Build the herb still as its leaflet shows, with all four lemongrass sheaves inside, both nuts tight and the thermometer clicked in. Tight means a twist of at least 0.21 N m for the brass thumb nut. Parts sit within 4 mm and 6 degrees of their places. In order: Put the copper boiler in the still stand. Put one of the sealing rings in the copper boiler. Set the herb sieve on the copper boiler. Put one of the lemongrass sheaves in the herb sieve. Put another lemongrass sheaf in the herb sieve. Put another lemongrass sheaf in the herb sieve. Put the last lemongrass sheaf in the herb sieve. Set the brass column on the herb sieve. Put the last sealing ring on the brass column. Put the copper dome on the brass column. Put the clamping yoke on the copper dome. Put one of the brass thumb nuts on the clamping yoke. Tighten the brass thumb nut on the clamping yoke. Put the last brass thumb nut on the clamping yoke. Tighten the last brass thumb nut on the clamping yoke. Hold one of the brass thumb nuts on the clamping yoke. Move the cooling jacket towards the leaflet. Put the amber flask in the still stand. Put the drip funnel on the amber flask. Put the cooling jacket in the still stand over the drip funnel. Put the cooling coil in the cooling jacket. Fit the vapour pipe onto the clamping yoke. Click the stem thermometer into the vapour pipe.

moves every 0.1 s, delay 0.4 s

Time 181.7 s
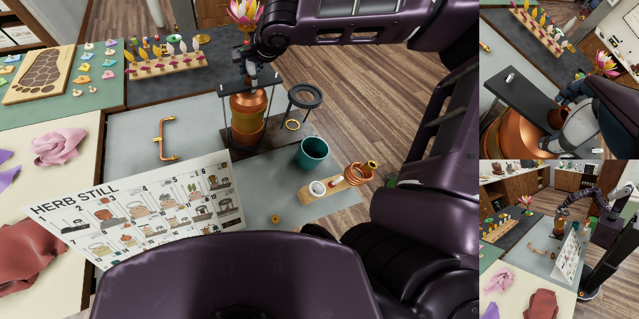C562 R506572349501600501468500595055t512506604i520573605m505573605r492535553l482534546e576520301

hold
R499500499
Rl500501501
R500500500
hold
R499500499
hold
R499491499
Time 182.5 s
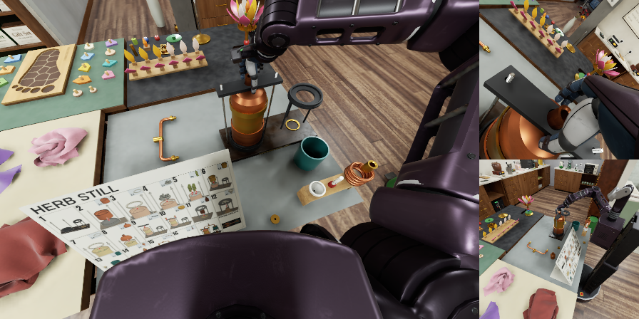C562 R506572349501600501468500595054t512506604i520573605m505573605r492534555l482533550e576520301

R499476499
R499473499
R498485498
hold
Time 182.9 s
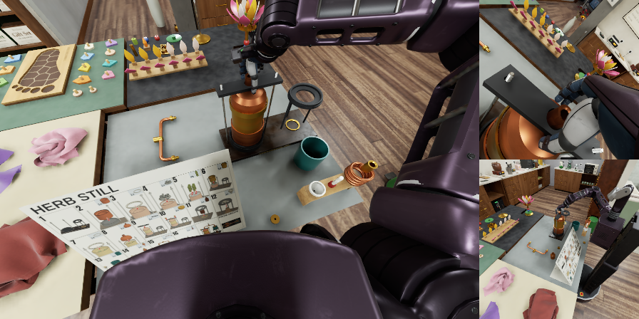C562 R506572349501600501468500595054t512506604i520573605m505573605r492534555l482533550e576520301

hold
hold
Ri500501500
Rt500496500i500505500m500503500r499500503l500499501
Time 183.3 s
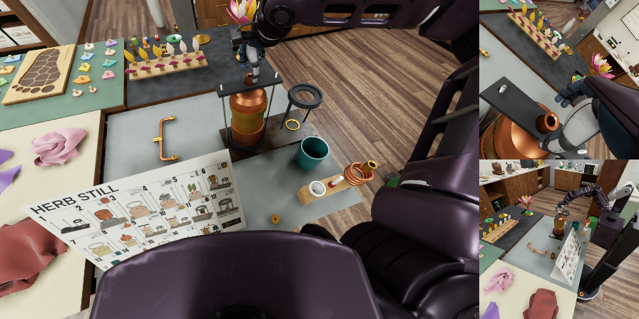C562 R506564349501600501468499595054t512506604i520573605m505573605r492534555l482533550e575517300

Rt500490500i499510500m499508500r499500521l501497511
Rt500486499i498514499m498513500r497522543l499508532
Rt501488499i498509500m498513500r497547542l495535538
Ri499506499m499509500r499548524l492552524
Rr500531504l495544503
Rt500499500r501516498l499524494
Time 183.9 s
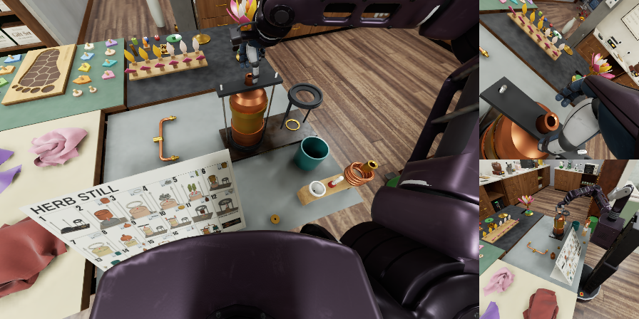C562 R506564349501600501468500595063t512502605i520578605m505576605r491533562l482531554e575517300

Rr500509499
R502493491t500516501i500488501m500488500r500490499l501486504e503493494
R505482478r500489500l501492504
R508476465t500513500i500488500m500489499r500490499l500494503
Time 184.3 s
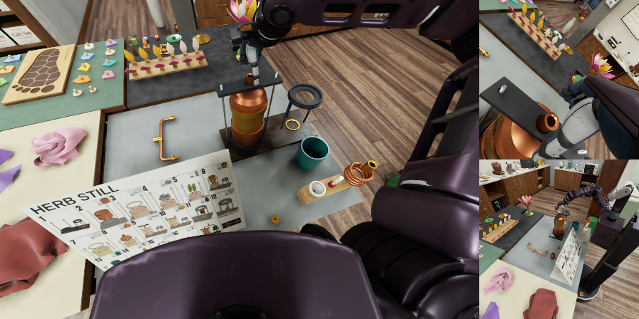C562 R506565349501600501468500595081t513490603i518589604m503589606r489581604l476578590e575517300

R510479456t500509500i500489500m500489500r500490500l500493501
R512490453i500495500m500493500r500495500l500492501e519487476
R512502455i500495500m500495500r500495500e518487476
R509517462t500503500i500499500m500500499r500497500e515496484
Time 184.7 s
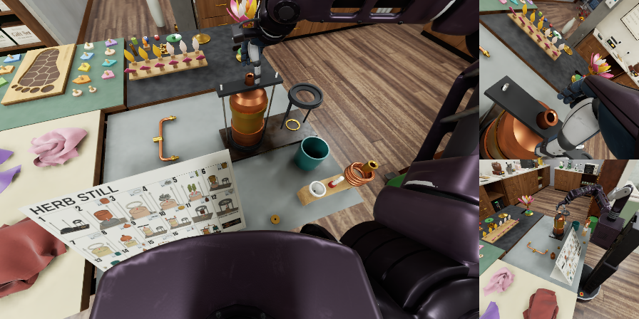C562 R507561345501600501468500595065t513502605i518579606m503580606r489578602l477576591e577514297

R505533474t500509499i500495500m500498500
R502534487t500503500i500498500
R500519495t500510499i500493500m500495500
R499505498t500495500i500501500m500498500
